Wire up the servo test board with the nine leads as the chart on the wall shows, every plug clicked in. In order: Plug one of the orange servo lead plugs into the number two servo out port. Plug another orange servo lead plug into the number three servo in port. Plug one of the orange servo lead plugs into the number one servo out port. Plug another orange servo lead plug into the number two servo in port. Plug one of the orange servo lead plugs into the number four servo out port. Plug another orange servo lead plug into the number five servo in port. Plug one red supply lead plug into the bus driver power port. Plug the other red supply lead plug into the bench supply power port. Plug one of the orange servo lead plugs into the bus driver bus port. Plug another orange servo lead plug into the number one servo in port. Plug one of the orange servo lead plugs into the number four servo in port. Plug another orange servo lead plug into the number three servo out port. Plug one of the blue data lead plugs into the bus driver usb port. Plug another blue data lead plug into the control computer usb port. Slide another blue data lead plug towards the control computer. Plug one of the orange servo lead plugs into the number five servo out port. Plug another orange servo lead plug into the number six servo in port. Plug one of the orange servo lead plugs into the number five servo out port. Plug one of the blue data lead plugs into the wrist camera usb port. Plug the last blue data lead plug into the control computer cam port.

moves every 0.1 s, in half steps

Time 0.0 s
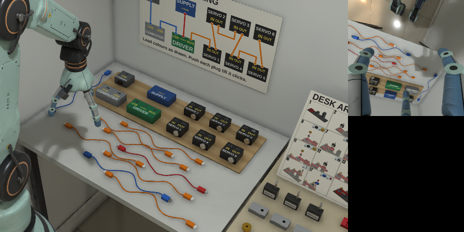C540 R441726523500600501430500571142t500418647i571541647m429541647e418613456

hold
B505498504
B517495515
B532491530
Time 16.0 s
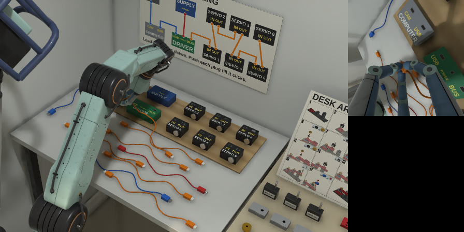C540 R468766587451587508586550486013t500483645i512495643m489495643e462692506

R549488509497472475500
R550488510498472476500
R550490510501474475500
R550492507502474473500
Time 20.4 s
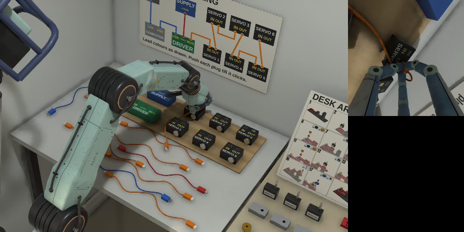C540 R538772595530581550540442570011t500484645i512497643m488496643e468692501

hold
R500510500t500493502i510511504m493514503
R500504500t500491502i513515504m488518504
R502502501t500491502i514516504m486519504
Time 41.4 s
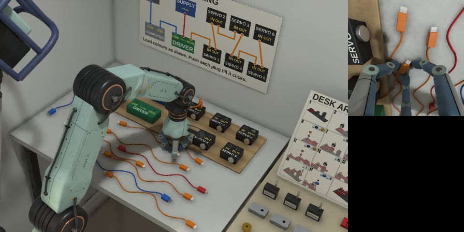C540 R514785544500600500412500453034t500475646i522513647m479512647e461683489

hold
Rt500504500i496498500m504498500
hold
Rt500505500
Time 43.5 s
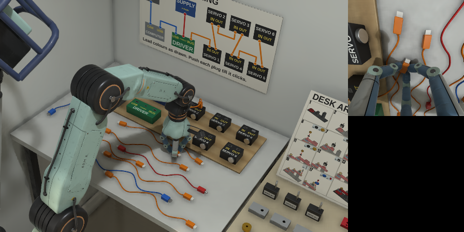C540 R514783541500600500412500452014t500482646i510507644m488508645e459681487

R500508469m501493498
R500516481t500508496i502498500
R500512493
R499506497
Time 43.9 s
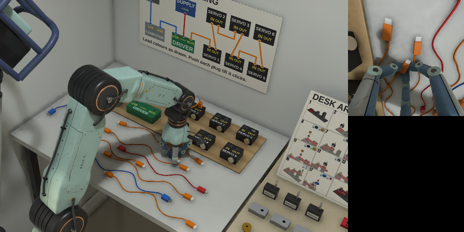C540 R514785537500600501412501452016t500482646i513508645m486507646e459680485

Rt500507497i499496499m505493496
Rt500508497i498496499m506493496
Ri497495499
Rt500504498i499498499m503496498
R500502500t500499500i501500500m499500500
R500500500t500498500i503502500m498501500
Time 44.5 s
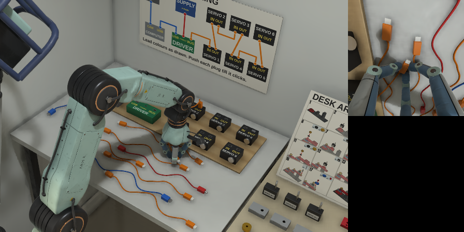C540 R514785537500600500412501452016t500481646i512508645m486508646e458680485

Rt500496500i505502500m496502500
Rt500494500i508504500m493504500
Rt500493501i508504501
R500494500t500494501m496503501
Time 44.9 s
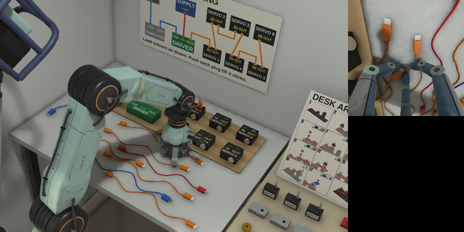C540 R514785537500600500412500452030t500476646i519511645m480511646e459680485

R500488500t500495501
R500476500t500500501m499501501
R500464500t500502500
R500468500t500503500i500500501
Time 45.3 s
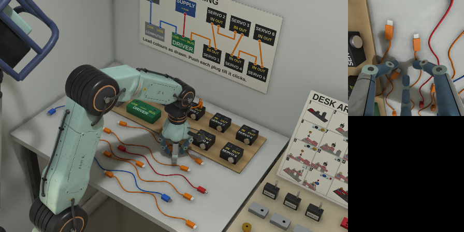C540 R514780536500600500412500452035t500473647i521513646m478512647e457679483

R500484500
hold
hold
R495490516500504500500
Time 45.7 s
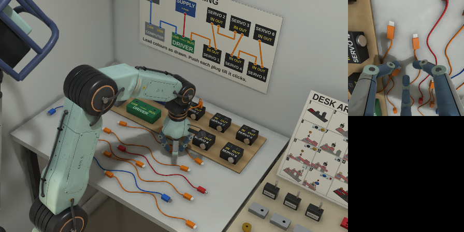C540 R514778536500600500412500452034t500475647i522513647m478512647e456679483

R487482532500508500500
R485486540500510500500
R485496540500512500500
R488506530
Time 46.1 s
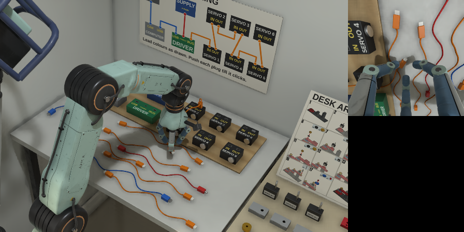C540 R511775544500600500409501458034t500475647i521513647m478512647e457680485

R491514518
hold
hold
hold
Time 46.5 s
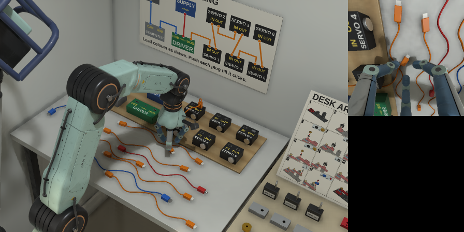C540 R510777546500600500409500459034t500475647i521513647m478512647e458681486

R501522498
R503542499
R503540499
R500526500
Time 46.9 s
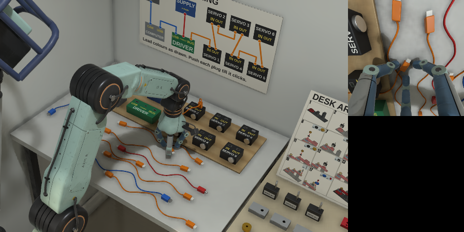C540 R510783546500600500409500459034t500475647i521513647m478512647e459682488

R498514499
R500508500
hold
hold
Rt500505500i496497500m505497500
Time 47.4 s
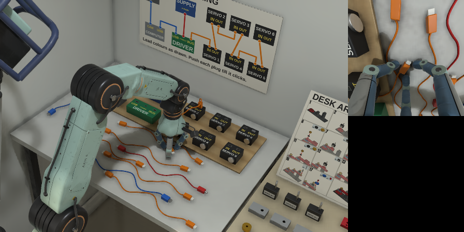C540 R510785546500600500409501459034t500475647i521513647m478513647e460682489

hold
Rt500506500i496497500
Rt500505500i496497500m505497500
Rt500505500i496497500m504497500
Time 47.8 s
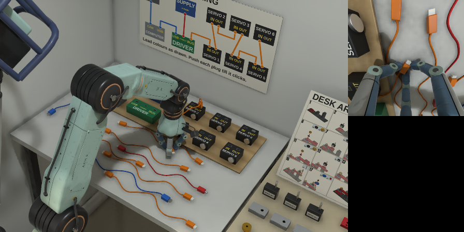C540 R510785546501600501409501459022t500482647i517510647m484509647e460682489

Rt500505500i496497500m504497500
Rt500502499i498499499m502499499
Rt500505498i494497497m506497497
Rt500508496i490495495m510494495
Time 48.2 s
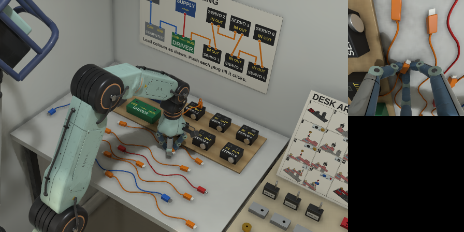C540 R510785546501600501409501459018t500483647i514509646m486509646e460682489

Rt500509496i490494495m511493494
Ri494495497m509492495
Rt500509496i498495498m507491495
hold
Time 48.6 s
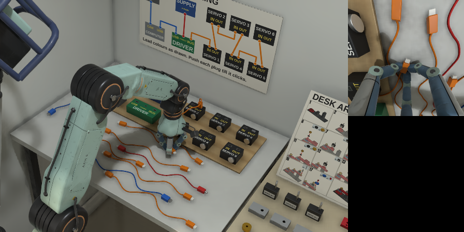C540 R510785547501600501409501459013t500483646i509507644m489509645e460682489

Ri499496499m506490496
hold
R498492499501500498500t500510496i499495499m505490496
R499466497503500495500
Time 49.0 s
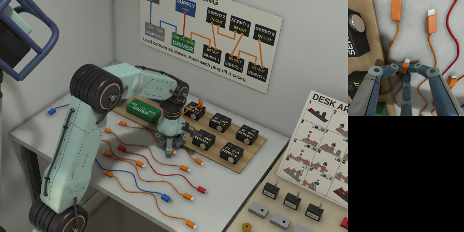C540 R510783546502600501409502459013t500483647i510507644m489508646e459682488

R500432496509498489500t500509496i502497500m503490496
R501410491515496483500t500508496i504498501m502492497
R504398486518496478500
R508396484518496478500t500509496
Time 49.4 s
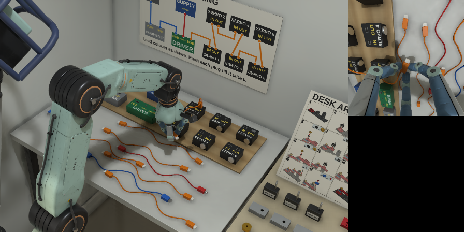C540 R511764544515598513411519458015t500482647i512507645m488508646e449676477

R511398478520494479500t500510496i501497500
R514400473520494479500
R516406465520494479500
R522416460520494479500
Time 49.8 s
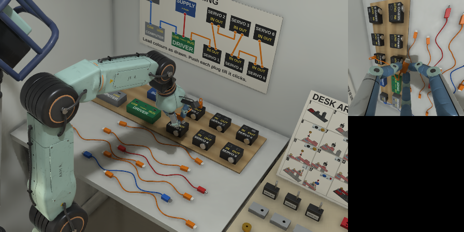C540 R515743538529591528418539458015t500483647i512507646m487508646e436672463

R519458465512496488500
R510522483495498504500
R504568500483500516500
R502582504481500519500
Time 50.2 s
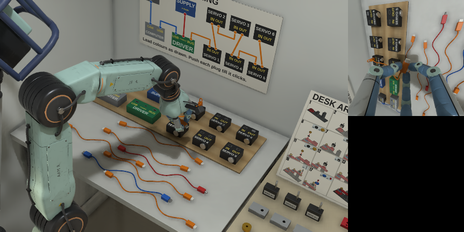C540 R517748535525594525417534456015t500483647i512507646m487508646e435672463

R502582501481500519500
R500580500481500516500
R501580503481500516500
R501578503481500519500
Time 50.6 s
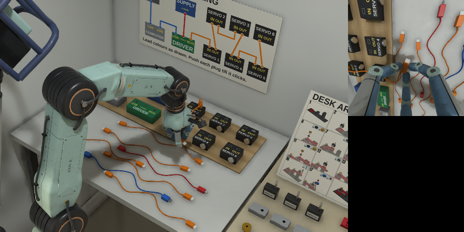C540 R516766535512599511414516452015t500483647i512507646m487508646e446674473

R502580501481500519500
R502582501482500517500
R500570500487500513500
R500550500493500507500
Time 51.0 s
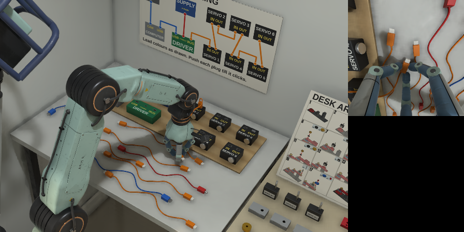C540 R516782535500600500413501451015t500483647i512507646m487508646e458679483

R500530500
R500518500
R500512500
hold
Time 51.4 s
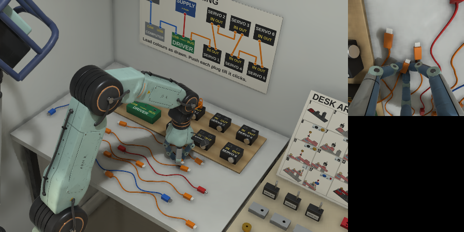C540 R517785535500600500413500451015t500483646i512507646m487508646e460681485

Ri500496499m504492497
Ri499495498m505491496
R500504500500500500500t500511495i498495498m506490495
Rt500505498i499497499m503495498
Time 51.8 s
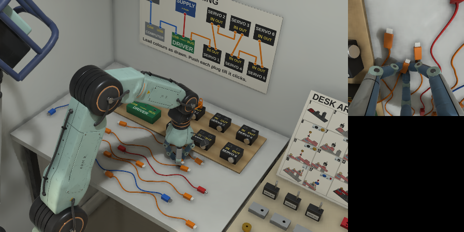C540 R517785535501600500413501451015t500483646i512507645m487508646e459681485

Rt500499500i500500501m500500501
R499502502t500498500i502501500m498501500
Rt500495500i504502500m496501500
R500500500t500492500i509504500m492503500
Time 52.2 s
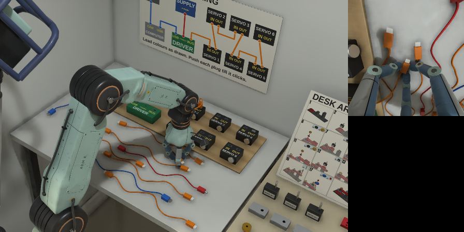C540 R516785535501600500413501451020t500480646i514509645m485510646e459681485

Rt500491500i509504500m491504500
R500496500i506503501m494503500
R500490500t500499500
R500476500
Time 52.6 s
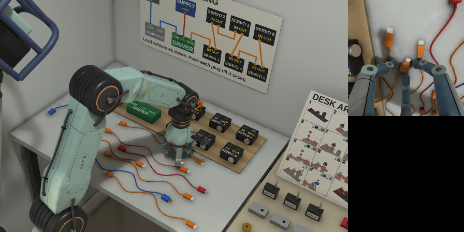C540 R516783535500600500413500451035t500473646i521512646m478513646e459680485

R500464500t500502500
R500466500
hold
hold
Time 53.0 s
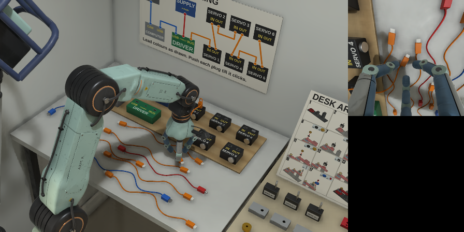C540 R516778535501600500413501451035t500475646i522512646m478513646e457679483

R500500500
hold
R498496503501504498500t500504500i496498500m503498500
R496494510504514493500
R495492511506522487500t500504500
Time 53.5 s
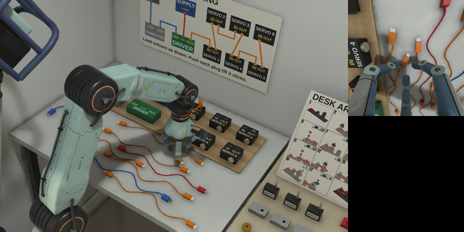C540 R516777536503600501410503456029t500478646i519511647m480512646e456679482

R496494507507526485500t500501500i498499499
R496498502506530483500t500504499i494497498m505497498
R496500502504532482500t500501500i498499500m501499500
R495500504504530482500t500504498i495497498m504497498
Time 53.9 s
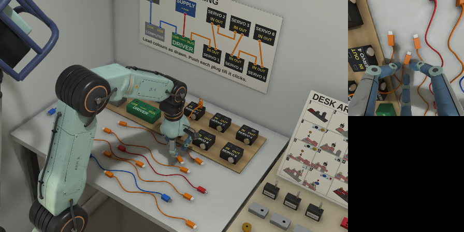C540 R516777537516599503404516477021t500481646i515509645m483510645e452677479

R497500505504530482500t500499501i503501501m499500501
R496500502503532480500
R498500503501532479500
R498500503500530481500
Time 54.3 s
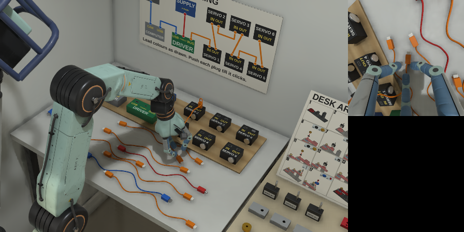C540 R515777538530595500405530499024t500480647i517509646m483510646e450676478

R497500505498530480500
R495502504498532480500
R497502505497532482500
R497502505495532481500
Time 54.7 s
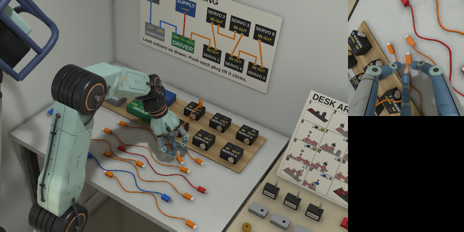C540 R515777538542590490412543520024t500480647i518510646m483510646e450677480

R499502506494532480500
R499500506493532481500
R499500506493532481500
R499502506492532483500
